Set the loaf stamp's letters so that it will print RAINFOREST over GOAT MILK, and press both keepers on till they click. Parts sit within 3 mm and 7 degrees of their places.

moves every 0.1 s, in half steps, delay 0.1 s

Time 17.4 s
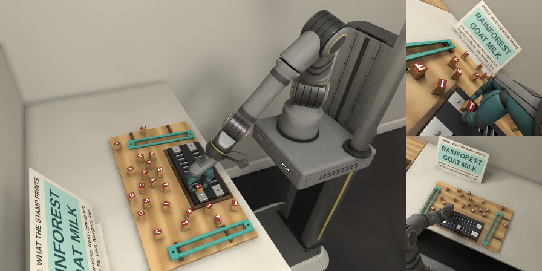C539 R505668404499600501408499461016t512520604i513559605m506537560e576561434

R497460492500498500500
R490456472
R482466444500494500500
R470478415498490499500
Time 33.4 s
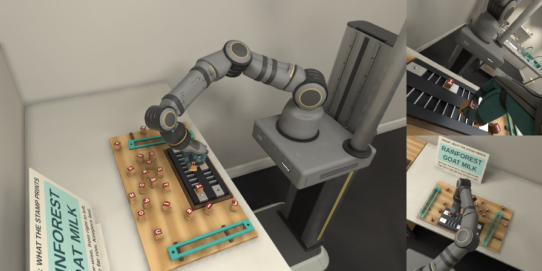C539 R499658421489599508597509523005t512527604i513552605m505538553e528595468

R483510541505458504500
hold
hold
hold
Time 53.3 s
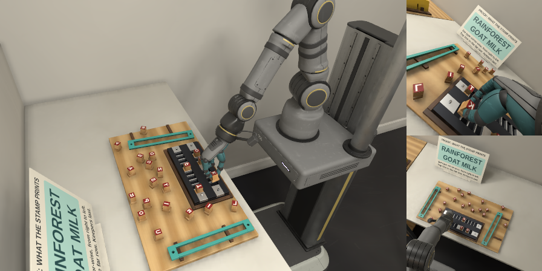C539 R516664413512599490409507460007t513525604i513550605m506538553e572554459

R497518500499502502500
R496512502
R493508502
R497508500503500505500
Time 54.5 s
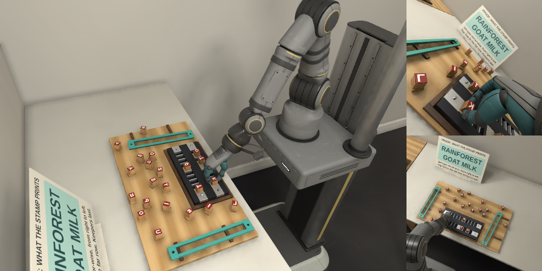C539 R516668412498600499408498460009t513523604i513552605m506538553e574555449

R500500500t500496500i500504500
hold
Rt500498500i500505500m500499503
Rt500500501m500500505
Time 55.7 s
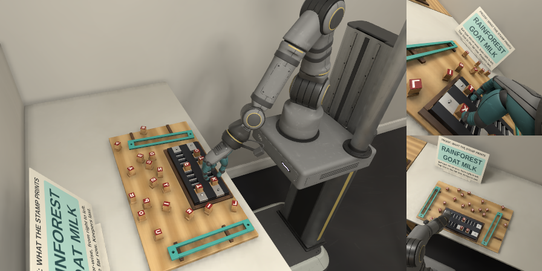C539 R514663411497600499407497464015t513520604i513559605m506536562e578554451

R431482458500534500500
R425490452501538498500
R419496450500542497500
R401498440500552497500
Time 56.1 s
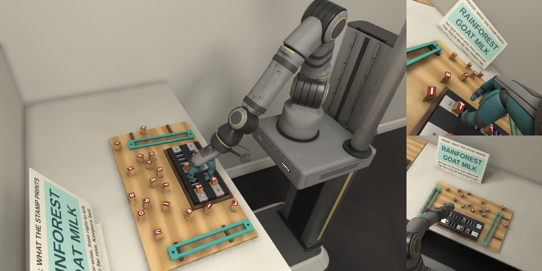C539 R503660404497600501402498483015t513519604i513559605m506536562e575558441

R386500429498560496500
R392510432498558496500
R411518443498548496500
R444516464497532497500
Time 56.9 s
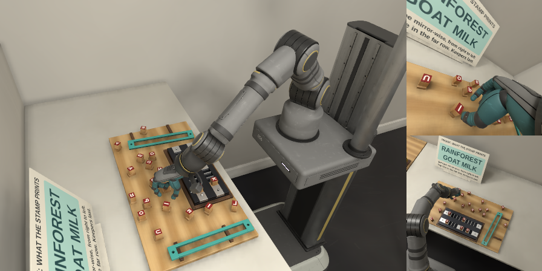C539 R483663391500600500402500521016t513519604i513559605m506536562e560571429

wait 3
R499500504
hold
hold
R500498503
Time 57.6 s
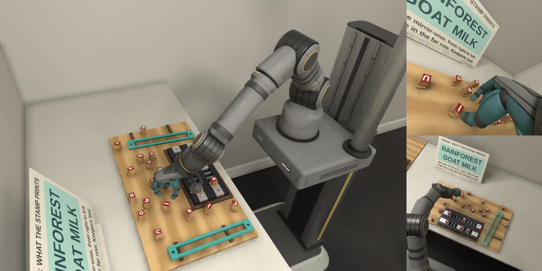C539 R482663391500600500402500520016t513519604i513559605m506536562e560571429

hold
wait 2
R498518496
R499534492502498501500
R499546492
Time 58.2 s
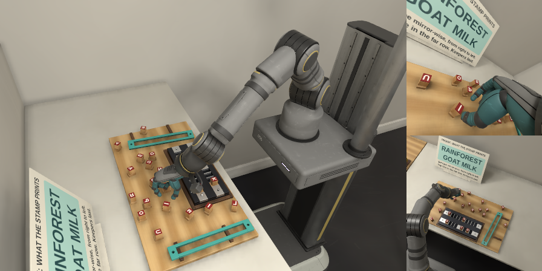C539 R483664391500600500402500520016t513519604i513559605m506536562e560571429

R498542496
R498532499
R499518502
R499510502e490504505
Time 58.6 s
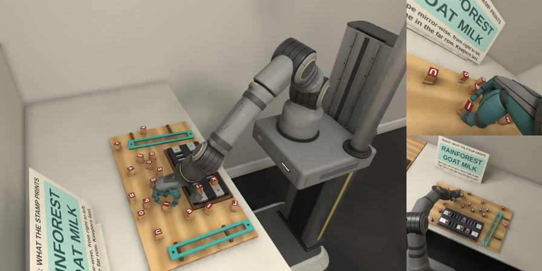C539 R482670390500600501402500520016t513519604i513559605m506536562e558575425

R500504503e476498521
Re464496535
Re459498544
Re455502548
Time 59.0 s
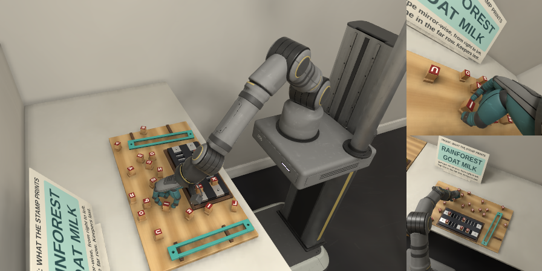C539 R483671390500600501402499520016t513519604i513559605m506536562e556575428

Re454506550
Re452508551
Re451514553
Rt500501500i500499500e452518551
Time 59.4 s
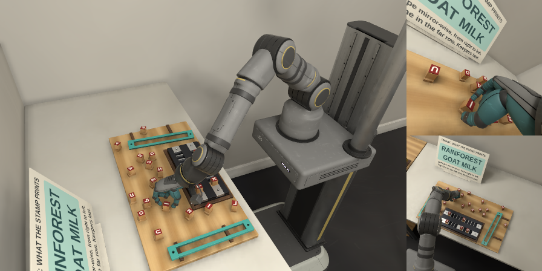C539 R483671390500600501402499520016t513519604i513559605m506536562e547576437

Rt500504500i500493500
Ri500491500
Rt500504500i500496500
Rt500503500i500496500
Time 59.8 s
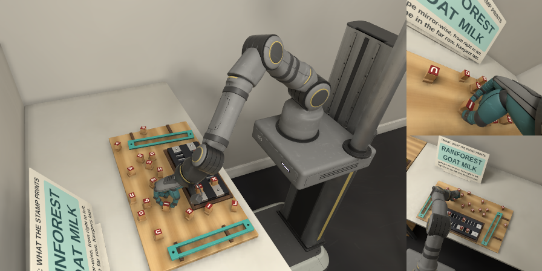C539 R482671390499600501402499520009t513523604i513552605m506536562e543578442

Rt500503500
Rt500501500i500499500
Rt500503499i500495498m500500499
Rt501508498i502490497m500500498
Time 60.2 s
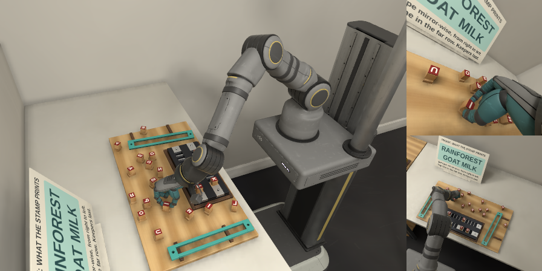C539 R482671390500600501402499520008t513524604i513552606m506536562e543578442

Rt501513496i502487495m500500497
hold
Rt501513496i502488496m500500497
hold
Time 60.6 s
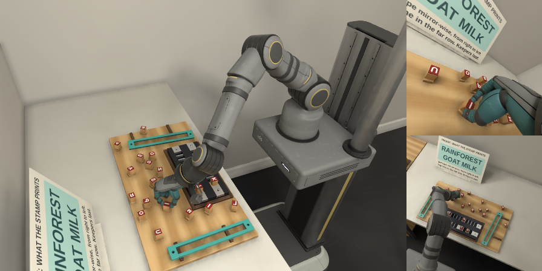C539 R483671390500600501402499520006t513525604i513550605m506536560e543578442

R500498500m500500497
R500496500
R500486500
R499472502m500500497
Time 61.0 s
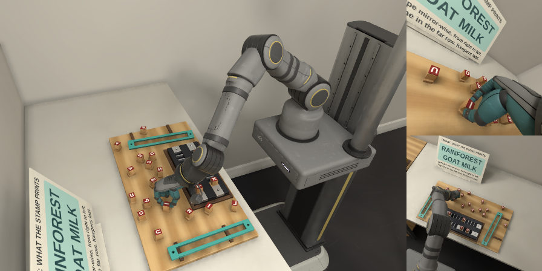C539 R483670390500600501402499520006t513525604i514550605m506536557e543578442

R499456502
R500444503
R514438515500492506500
R529442534499482513500m500501499
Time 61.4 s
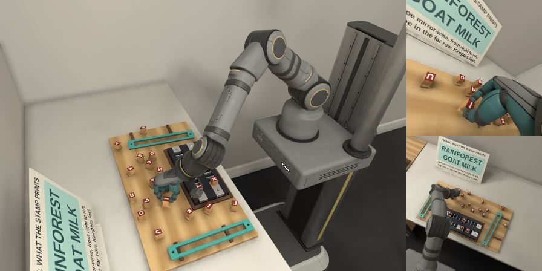C539 R483663390499600500402499519006t513525604i514551605m506536554e545574444

R553458557495468517500
R572476579491456516500
R587490595488448511500
R592498602488446505500
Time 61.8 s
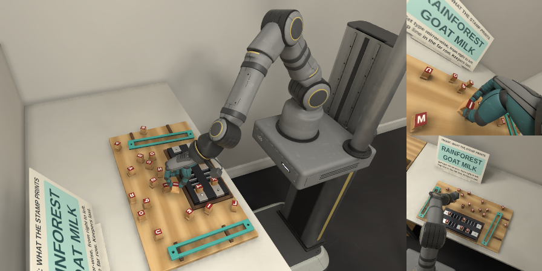C539 R492657401489599495401489498006t513525604i514551605m506537553e558561453

R584502590490452496500
R570506575494460492500
R556506560496468489500
R547504552496472489500
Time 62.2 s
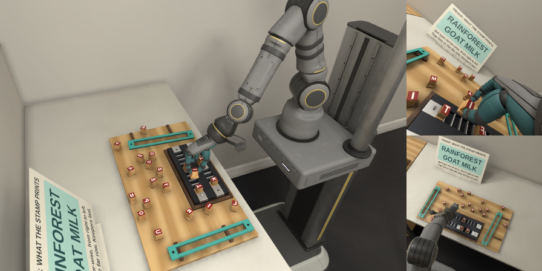C539 R503657412491599488403489477006t513525604i514551605m506537553e570555459

R543508548500474479500
R540514548506474466500
R528514541510480464500
R515508529510488474500
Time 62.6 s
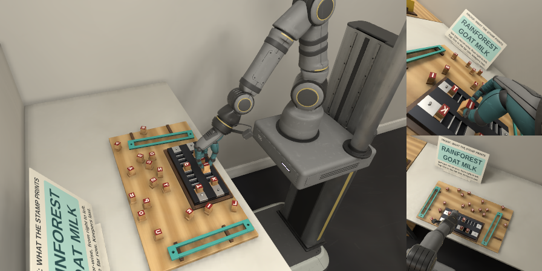C539 R510659419505599488407501463006t513525604i514551605m506537553e575554464

hold
hold
hold
hold
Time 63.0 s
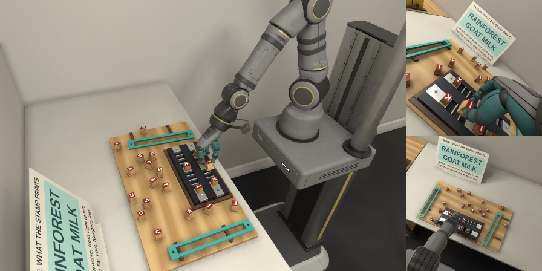C539 R512659422514599492409509460006t513525604i514551605m506537553e574554467

R497512500499502502500
R499524502500504503500
R500532500
R500530500500502503500
R497524500
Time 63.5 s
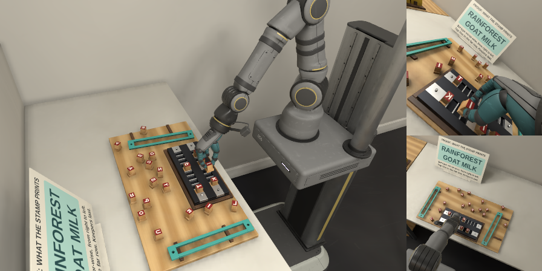C539 R512662422513599491408509461006t513525604i514551605m506537553e572554466

R497518503t502512497
R496512502
R496508502502500501500
R497510500505500507500
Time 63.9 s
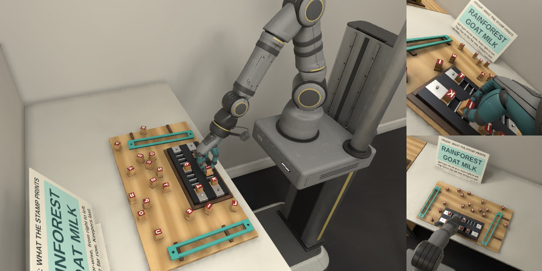C539 R512665422512599491408508461006t513525604i514551605m506537553e569555464

R501510498508500512500
R507510495511500521500
R508508494516500524500t502510497i501491497
R505504497513500522500t500503499i500497499
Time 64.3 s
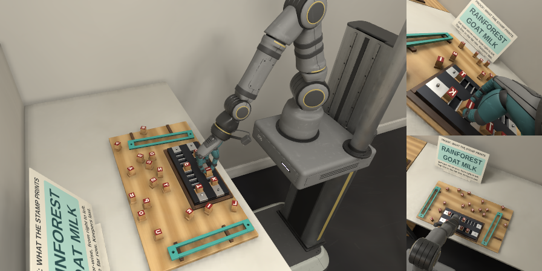C539 R512667422507600494408504461006t513525604i514550605m506537553e570555460

R503502500t500499500i500501500
Rt500499500i500501500
Rt500498500i500502500
Rt500498500i500502500
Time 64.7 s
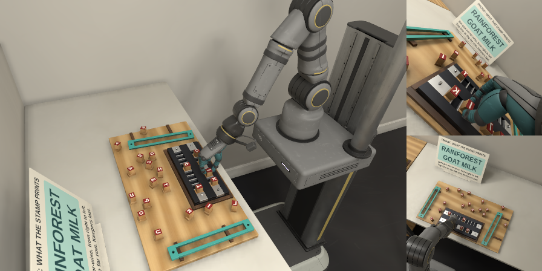C539 R512668421498600500408498461009t513523604i513552605m506537553e572555456

Rt500495500i500506500m500500501
Rt500497500i500506500m500499505
Rm500499506
Rm499499506
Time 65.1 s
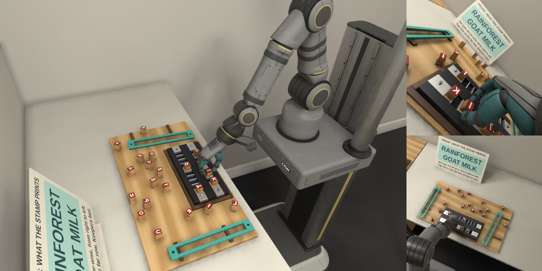C539 R512668421497600500408498461015t513519604i513558605m506537556e572555456

Ri499501500m499500505
hold
R500494500
R500480500
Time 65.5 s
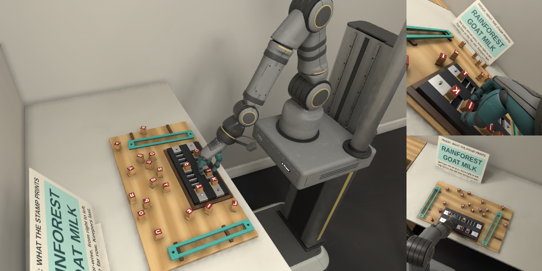C539 R512668421497600500408498461016t513519604i513559605m505536562e572555456

R497464497
R489458477501492498500
R478460449501482498500
R463472409500466497500
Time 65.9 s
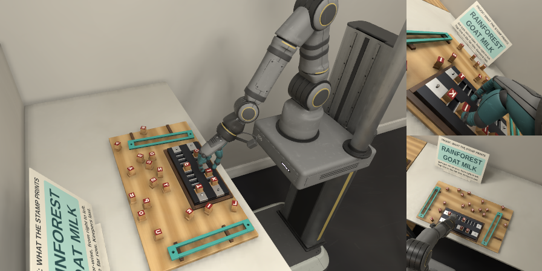C539 R512663420498600500408498460016t513519604i513559605m505536562e576554457

R450486379500456497500
R441494358500448497500
R439498351500446497500
R449506370498454499500
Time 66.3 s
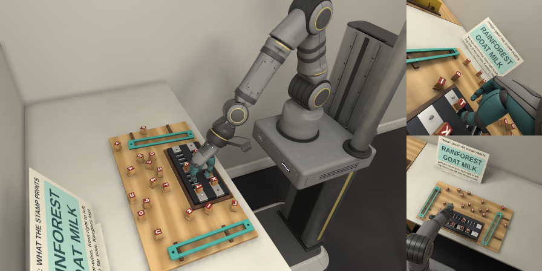C539 R505661404499600501418500443016t513519604i513559605m505536562e569556452

R461512399498464499500
R475512438497478500500
hold
hold
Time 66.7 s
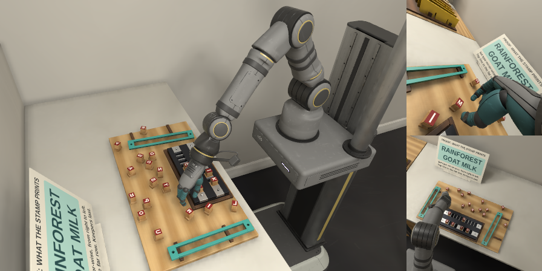C539 R498662386500600501433500426016t513519604i513559605m505536562e557564446

R498500496
hold
hold
hold
R504518498
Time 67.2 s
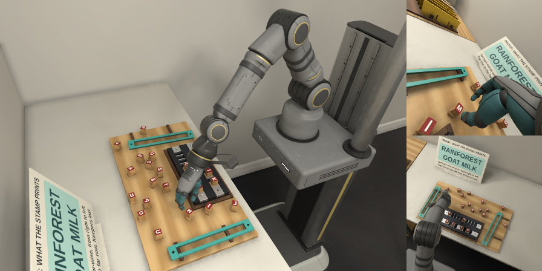C539 R498662385500600500434500425016t513519604i513559605m505536562e557564446

R507534495501500498500
R507544495
R504542495
R501532498
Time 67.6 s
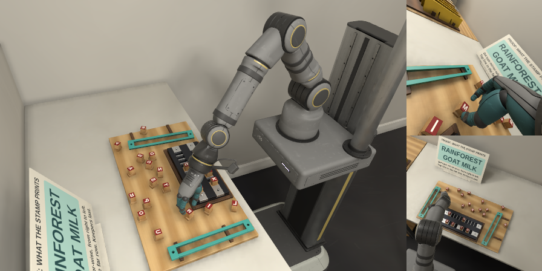C539 R499668384500600500434500425016t513519604i513559605m505536562e554566445

R500520500
R499510502
hold
hold
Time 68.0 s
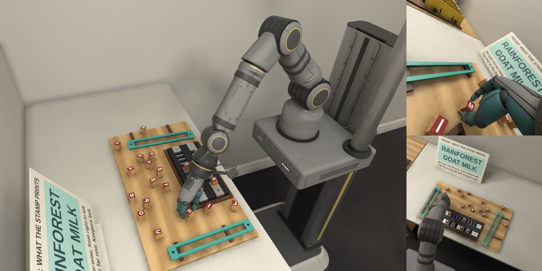C539 R499671384500600500434500425016t513519604i513559605m505536562e552568444

Rt500502500i500497500
Rt500505500i500495500
Ri500495500
Rt500504500i500495500
Rt500503500i501495500
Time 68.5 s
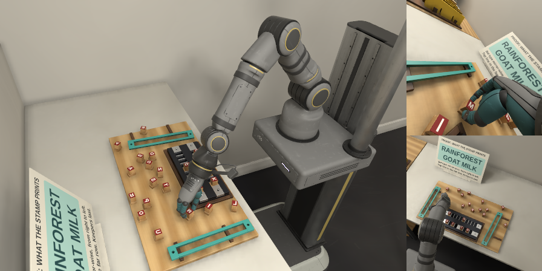C539 R499671384500600500434500425011t513523604i513556605m505536562e552568445

Rt500503500
Rt500501500i500498500
Rt500504499i500495498
Rt501509497i501490496m500500498
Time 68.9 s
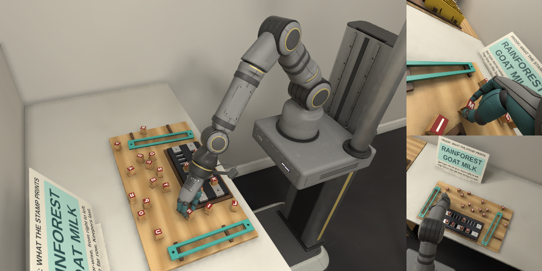C539 R499671384500600500434500425008t513524605i513553606m505536562e552568445

Rt501513496i502486495m500500497
Ri502488496
Rm500500497
hold
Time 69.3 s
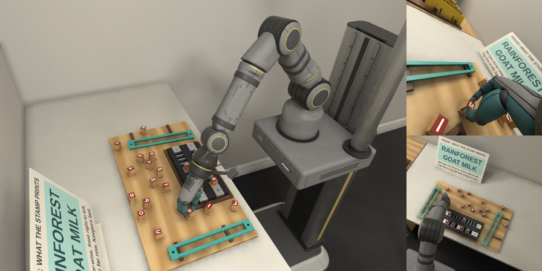C539 R499671384500600500434500425006t513525604i513551605m505537559e552568445

Rm500500497
R500496500
R500486500
R499472502m500500498
R499454502
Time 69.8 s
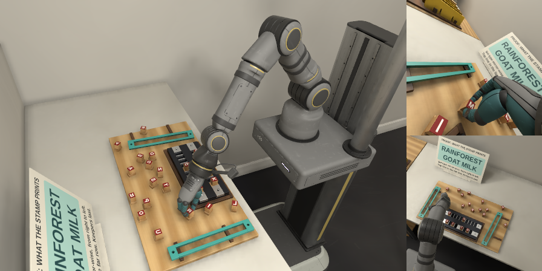C539 R499670384500600500434501425006t513525604i513551605m505537556e552567444

R500442506500502500500
R506438521500506497500m500500498
R511444545498514496500
R518460580497522492500
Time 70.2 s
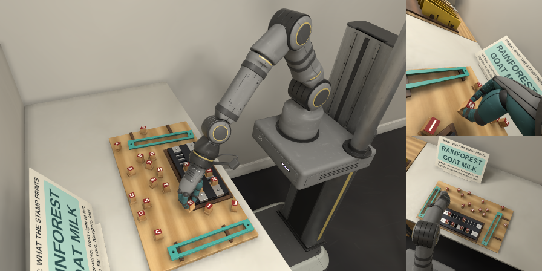C539 R500660386501600500432501427006t513525604i513551605m505537554e560562446

R525478607498532487500m500501499
R529490627496536486500
R531498634496540483500
R533500638495540485500
